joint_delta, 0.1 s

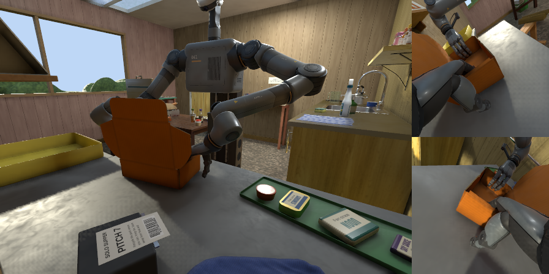R joints 24 29 -28 89 75 -83 -67, 507 -116 30, -6 4 -100, -14 99 5, 55, tips 17 13 124, 27 85 125, 6 84 125, -16 84 121. L joints 28 66 -54 109 98 -43 -53, 454 161 31, -4 -11 -99, -17 98 -10, 52, tips 17 -13 123, 27 -82 125, 6 -82 125, -16 -82 121. Torso joints 721. Base. Camera 966 523 339, -82 -51 -27, -53 85 1

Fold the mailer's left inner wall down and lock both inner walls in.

R496504514481510502480485t500499500i500493500m500493498r501487498 L492503497488495501493486t500500500i499518498m500514497r501509499
